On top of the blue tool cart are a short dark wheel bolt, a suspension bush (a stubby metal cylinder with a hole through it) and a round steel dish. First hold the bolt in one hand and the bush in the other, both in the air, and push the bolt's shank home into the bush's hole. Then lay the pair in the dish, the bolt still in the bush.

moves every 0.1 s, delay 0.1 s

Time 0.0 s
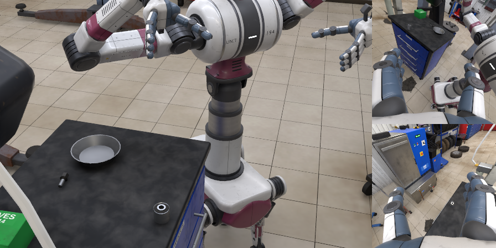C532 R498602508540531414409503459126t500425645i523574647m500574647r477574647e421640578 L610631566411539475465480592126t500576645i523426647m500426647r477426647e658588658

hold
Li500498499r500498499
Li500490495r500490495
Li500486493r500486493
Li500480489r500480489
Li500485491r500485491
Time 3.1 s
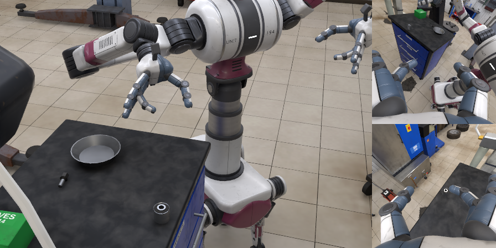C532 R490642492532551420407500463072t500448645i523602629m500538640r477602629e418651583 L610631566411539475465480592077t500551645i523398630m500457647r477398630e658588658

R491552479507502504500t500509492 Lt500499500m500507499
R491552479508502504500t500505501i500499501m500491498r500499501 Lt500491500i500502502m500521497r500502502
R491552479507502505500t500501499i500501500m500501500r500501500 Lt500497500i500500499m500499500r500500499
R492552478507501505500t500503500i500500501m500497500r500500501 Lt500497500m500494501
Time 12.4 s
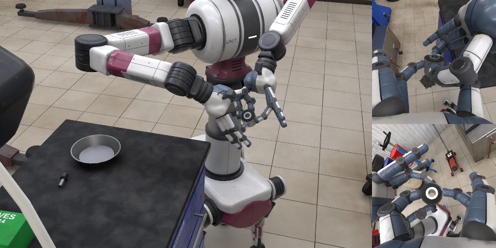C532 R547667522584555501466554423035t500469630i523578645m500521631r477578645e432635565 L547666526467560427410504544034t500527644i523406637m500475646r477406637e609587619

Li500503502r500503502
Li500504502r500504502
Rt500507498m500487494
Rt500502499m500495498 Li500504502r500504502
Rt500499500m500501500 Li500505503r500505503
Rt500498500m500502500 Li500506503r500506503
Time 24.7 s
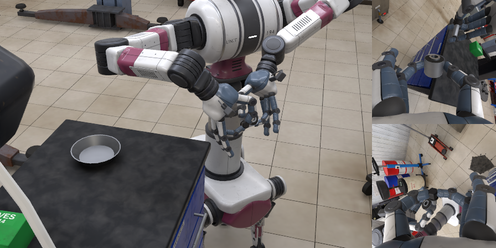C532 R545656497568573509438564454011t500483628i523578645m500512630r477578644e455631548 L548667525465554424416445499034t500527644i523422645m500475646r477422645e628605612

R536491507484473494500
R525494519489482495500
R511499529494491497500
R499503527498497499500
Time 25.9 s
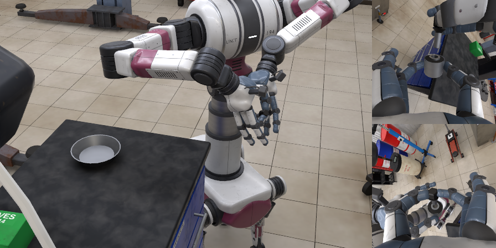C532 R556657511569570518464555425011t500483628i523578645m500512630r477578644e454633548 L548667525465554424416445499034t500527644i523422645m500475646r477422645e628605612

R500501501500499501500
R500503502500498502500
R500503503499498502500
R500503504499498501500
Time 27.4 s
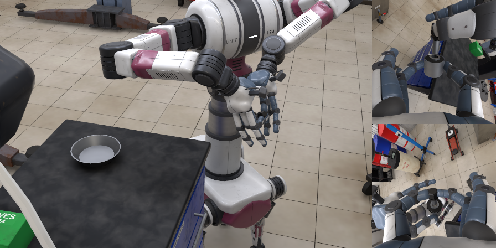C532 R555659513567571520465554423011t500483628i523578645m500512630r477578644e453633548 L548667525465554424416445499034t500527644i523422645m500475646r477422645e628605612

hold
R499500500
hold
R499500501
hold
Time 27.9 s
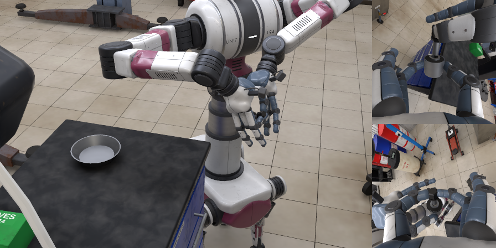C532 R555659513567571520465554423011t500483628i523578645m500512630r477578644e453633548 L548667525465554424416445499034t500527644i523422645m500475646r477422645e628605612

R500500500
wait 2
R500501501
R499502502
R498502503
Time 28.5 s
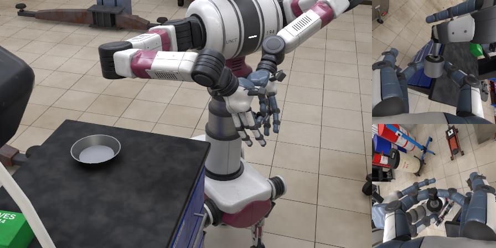C532 R555659514567571520465554423011t500483628i523578645m500512630r477578644e453633549 L548667525465554424416445499034t500527644i523422645m500475646r477422645e628605612

R498502503
R499502502
R499502502
hold
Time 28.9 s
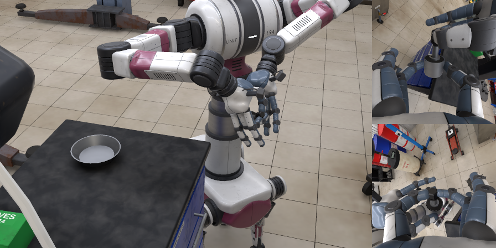C532 R554660515567571520465554423011t500483628i523578645m500512630r477578644e452634549 L548667525465554424416445499034t500527644i523422645m500475646r477422645e628605612

hold
hold
R498503503
R496506506
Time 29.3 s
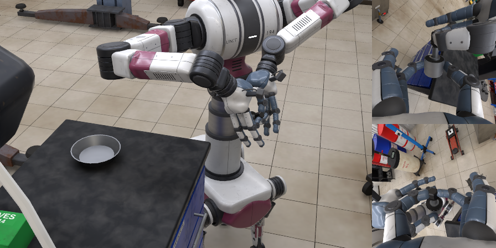C532 R554661515567571520465554423011t500483628i523578645m500512630r477578644e452634549 L548667525465554424416445499034t500527644i523422645m500475646r477422645e628605612

R494508508
R494508509
R495508509
R495507507
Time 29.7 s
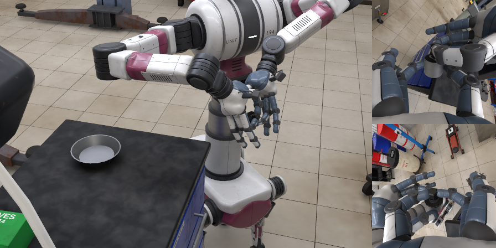C532 R551665519567571520465554423011t500483628i523578645m500512630r477578644e447636552 L548667525465554424416445499034t500527644i523422645m500475646r477422645e628605612

R497504504
hold
hold
Rt500500499i500497501m500495499r500493502
Rt500489503i500495501m500508501r500491503
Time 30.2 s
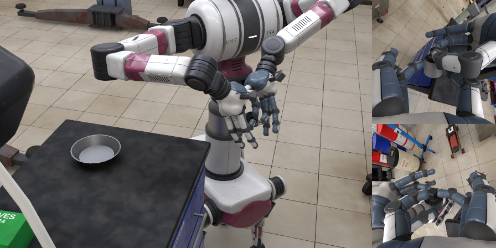C532 R551665520567571520465554423011t500483628i523578645m500512630r477578644e446636552 L548667526465554424416445500034t500527644i523422645m500475646r477422645e628605612

Rt500482507i500485505m500512506r500484505
Rt500476509i500485505m500512505r500484504
Rt500484508i500485504m500513504r500485504
Rt500495506i500490502m500510504r500488502
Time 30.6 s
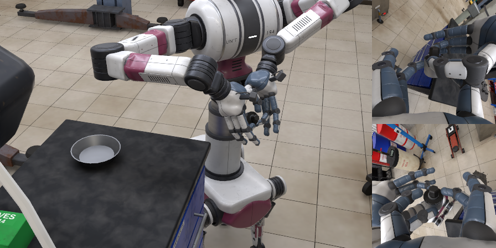C532 R551666520567571520465554423044t500463637i523562650m500524635r477559650e446636552 L548667525465554424416445499034t500527644i523422645m500475646r477422645e628605612

Rt500505503i500493501m500504503r500491501
Rt500505502i500494500m500500503r500494500
Rt500498504i500495500m500499503r500495499
Ri500495500m500500503r500496499
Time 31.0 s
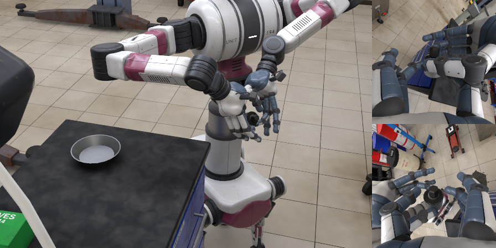C532 R551666520567571520465554423047t500464641i523554651m500529639r477550651e446636552 L548667525465554424416445499034t500527644i523422645m500475646r477422645e628605612

Ri500495499m500502503r500495499
Rm500503503r500495499
Ri500496499m500504503r500495499
R500499500i500495499m500504502r500495499 L500500500499501498500
R499498500499501499500i500495499m500504502r500495498 L500500500498503495500
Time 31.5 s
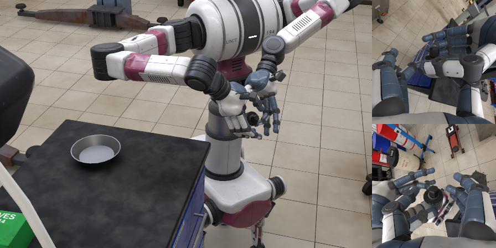C532 R551666520567571520465554423056t500459645i523547650m500533644r477543649e446636552 L548667525465554424416446500034t500527644i523422645m500475646r477422645e628605612

R497496499499502497500i500495499m500505502r500495498 L500499501496507491500
R494494499499503496500i500495499m500504502r500496498 L500499501493510486500
R492494500499502497500i500495498m500503501 L500500500491513481500
R490495501499502497500i500495498m500502501 L500499500490515478500
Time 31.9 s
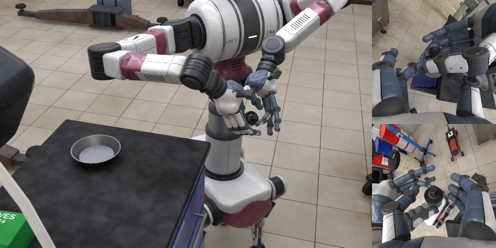C532 R549663519571569516465554423062t500459645i523540648m500538646r477536647e443637554 L548667525465554423408464516034t500527644i523422645m500475646r477422645e624600613

R490498504499502497500i500496498 L500499500491515478500
R491502508498503497500 L500500501491514480500
R494505509498502497500 L500500500492512483500
R496505507499502497500 L501500500495508488500
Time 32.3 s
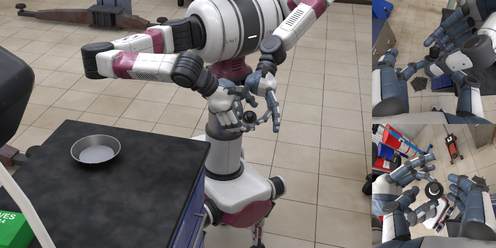C532 R545664522574566512465554423063t500459645i523536646m500540647r477536647e437639559 L548667525465554423408495538034t500527644i523422645m500475646r477422645e618594615

R498504504 L501499500497505493500
R499502502500501499500
hold
hold
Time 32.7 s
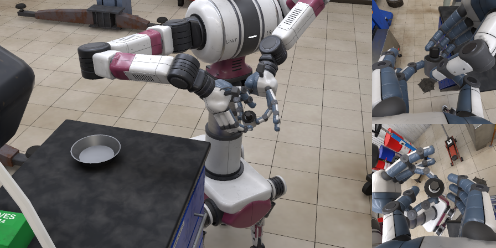C532 R545665523576565511465554424063t500459645i523536646m500540647r477536647e435639561 L548667525465554423409502542034t500527644i523422645m500475646r477422645e617593616

hold
Rt500510500i500490500m500492500r500492500
Rt500516500m500492502r500489500
Rt500515500i500490500r500490500
Rm500493502r500494500
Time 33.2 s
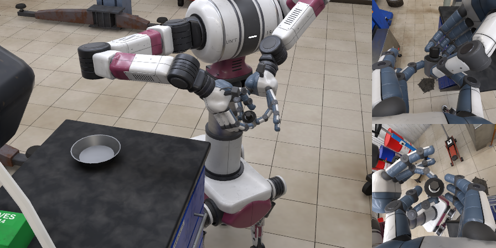C532 R545665523576565511465554424045t500471645i523527647m500533648r477527647e435639560 L548667525465554423409502542034t500527644i523422645m500475646r477422645e617593616

Rm500491501r500497500
Rt500505499m500490500
Rt500507499m500489499
Rt500509499m500488499
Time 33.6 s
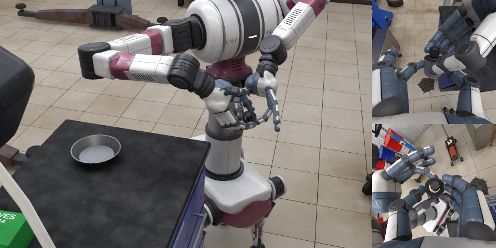C532 R545665523576565511465554424037t500473645i523525646m500528649r477525647e435639560 L548667525465554423409502542034t500527644i523422645m500475646r477422645e617593616

Rt500510498
Rt500512497
Rt500512497
Rt500513496
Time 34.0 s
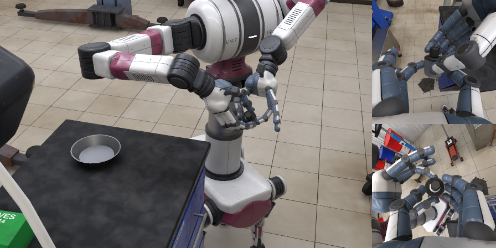C532 R545665523576565511465554424036t500475646i523525646m500528651r477525647e435639561 L548667525465554423409502542034t500527644i523422645m500475646r477422645e617593616

Rt500513495
Lt500487496m500521493
Lt500499500m500501500
Lt500501500m500499500
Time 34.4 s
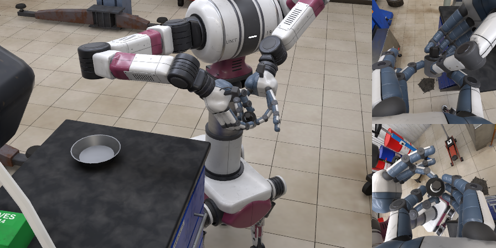C532 R545665523576565511465554424035t500476645i523525646m500529651r477525647e435639561 L548667525466554423409502542035t500527644i523422645m500475646r477422645e617593616

Lt500502500m500498500
Lt500503500m500497500
Lt500508500i500493497m500493500r500493497
Lt500511500i500484491m500490500r500484491
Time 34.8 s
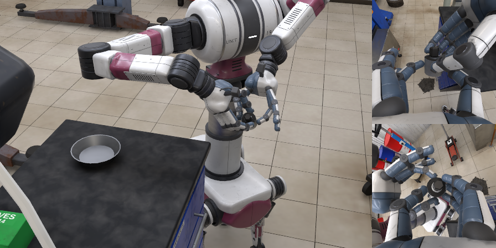C532 R545665523576565511465554424035t500478644i523525646m500531651r477525647e435639560 L548667525465554423409502542041t500530645i523422645m500471646r477422645e617593616

Lt500509500i500484491m500492500r500484491
R500499500 Li500487491r500487491
Lt500502500i500490492r500490492
L501498503i500492494r500492494
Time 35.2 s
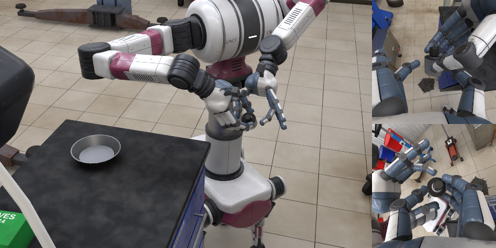C532 R545665523576565511465554424035t500479644i523525646m500531651r477525647e435639560 L548667525465554423409502542059t500539645i523405635m500463646r477405635e617593616

L503495507
R498499497 L506489515
R495499491 L511482525i500499499r500499499
R485500489499503502500 L514478532
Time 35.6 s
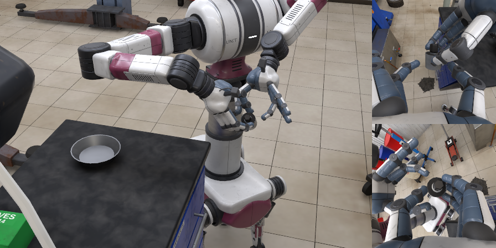C532 R544665521576564511465554424035t500479644i523525646m500531651r477525647e436639560 L551663532465554423409502542059t500539645i523398630m500462646r477398630e621588621

R469501491498508505500 L516476534
R454502498498513508500 L513479530
R444503505498517511500 L508486521
R439504509498519512500 L504493511e505494512
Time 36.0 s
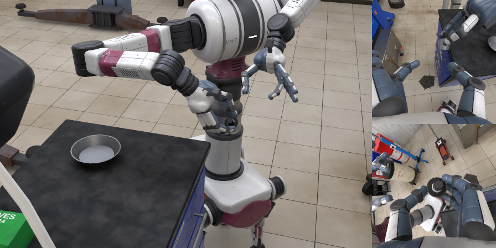C532 R529666519571571499450549428035t500479644i523525646m500531651r477525647e429640566 L556655543465554423409502542059t500539645i523398629m500462646r477398629e626581631

R438504509497520513500 L502497504e503498505
R438504509497520513500
R438504510497520512500
R438504510497520512500e481513541
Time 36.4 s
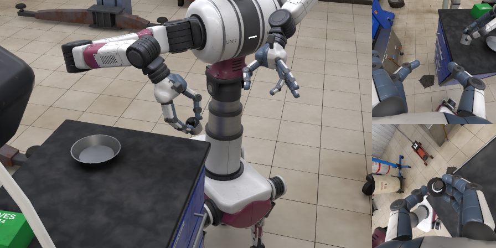C532 R503668522554581478424535445035t500479644i523525646m500531651r477525647e417646584 L557653545465554423409502542059t500539645i523398629m500462646r477398629e627580634

R438504510496520511500e484511544
R439505510495520511500
R439505510494521510500
R438505510493521509500
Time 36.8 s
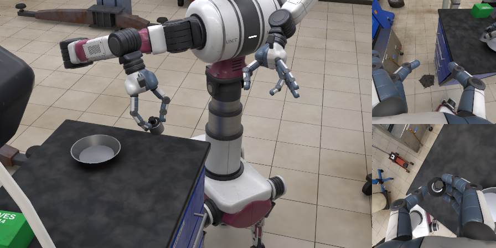C532 R473670527529585457406518472035t500479644i523525646m500531651r477525647e410653607 L556653545465554423409502542059t500539645i523398629m500462646r477398629e627580634

R438505510492521509500
R439506510492521508500
R440509509492520508500
R447515508493518508500
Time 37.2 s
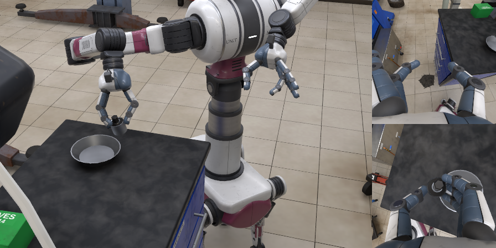C532 R450673530508582444400507496035t500479644i523525646m500531651r477525647e409658622 L556653545465554423409502542059t500539645i523398629m500462646r477398629e627580634

R460522506495514506500
R475523504497509504500
R489520502
R497514501
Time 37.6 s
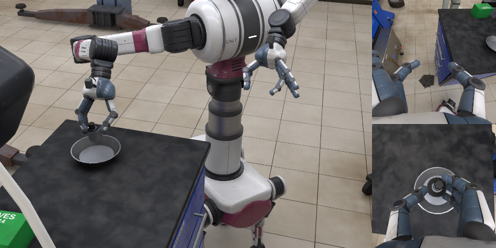C532 R435681532492578438401500513035t500479644i523525646m500531651r477525647e410662636 L556653545465554423409502542059t500539645i523398629m500462646r477398629e627580634

hold
hold
hold
hold
R501502500499500502500
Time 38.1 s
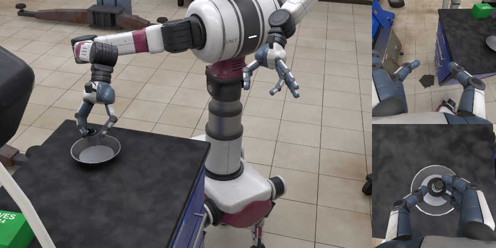C532 R435684532492578438401500513035t500479644i523525646m500531651r477525647e411663638 L556653545465554423409502542059t500539645i523398629m500462646r477398629e627580634

R502505499499500503500
R504511499498500505500
R505516499498500506500
R503518500
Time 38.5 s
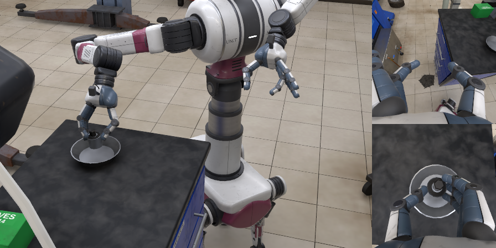C532 R436687532487576437401495513035t500479644i523525646m500531651r477525647e411663638 L556653544465554423409502542059t500539645i523398629m500462646r477398629e627580634

R501518500499500502500
R500514500
R501510500
R500507501
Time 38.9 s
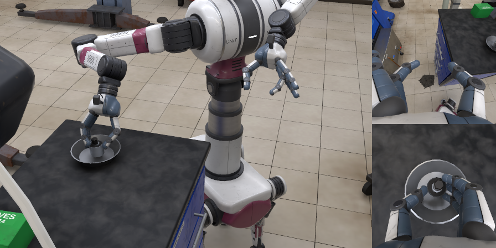C532 R436694531485575436401492514035t500479644i523525646m500531651r477525647e411664639 L556653545465554423409502542059t500539645i523398629m500462646r477398629e627580634

R500506501
R500504501
hold
R499503500
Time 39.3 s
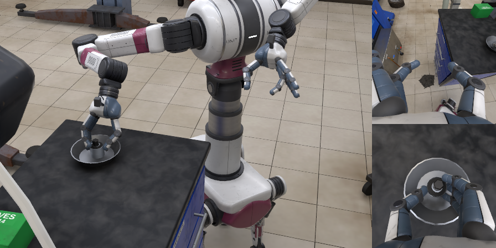C532 R437695532485575435401492514035t500479644i523525646m500531651r477525647e412665640 L557653545465554423409502542059t500539645i523398629m500462646r477398629e627580634

hold
hold
Rt500483500i500510500m500503500r500510500
Rm500505500
Rt500482500m500507500
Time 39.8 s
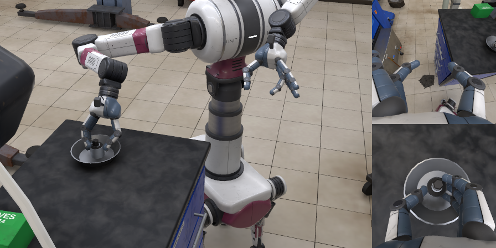C532 R437696532485575436401492514037t500477644i523526646m500531651r477526647e412665640 L557653545465554423409502542059t500539645i523398629m500462646r477398629e627580634

Rt500487499m500504499 L500500500
Rt500496500m500501498
Rt500500501m500499498r500502500
Rt500503502m500499499
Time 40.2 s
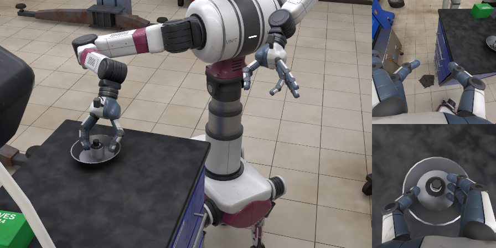C532 R436696532485575436401492514057t500461643i523534646m500536650r477534647e412665640 L556653545465554423409502542059t500539645i523398629m500462646r477398629e627580634

Rt500505502r500503500
Rr500503500
Rt500501500r500503500
Rt500499500m500499500
Rt500498499
Rr500502501
R500497500r500501501
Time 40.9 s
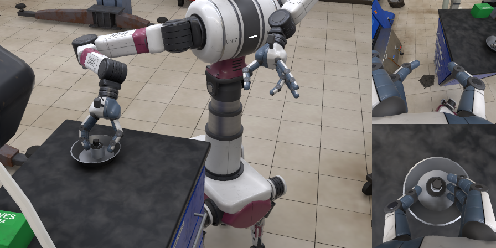C532 R437696532485575436401492514053t500464645i523534646m500535649r477535647e412665640 L556653544465554423409502542059t500539645i523398629m500462646r477398629e627580634

R500492501r500500501
R500485502m500500499r500499500
R501478503t500499500m500501498r500498499
R502471506
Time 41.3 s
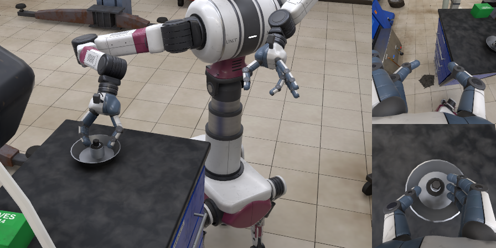C532 R436692532485575436401492514053t500464644i523534646m500534649r477536647e411664640 L556653544465554423409502542059t500539645i523398629m500462646r477398629e627580634

R502465508
R502462510m500501499
R503461511
R503467510
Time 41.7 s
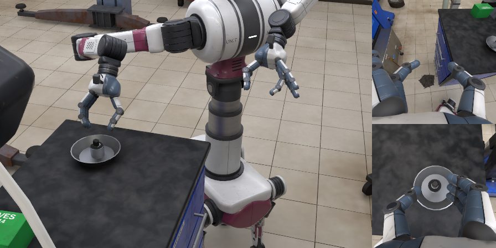C532 R437677536485575436401492514055t500463644i523534646m500535647r477534646e411661639 L556653545465554423409502542059t500539645i523398629m500462646r477398629e627580634

R502478507
R501488504
hold
hold
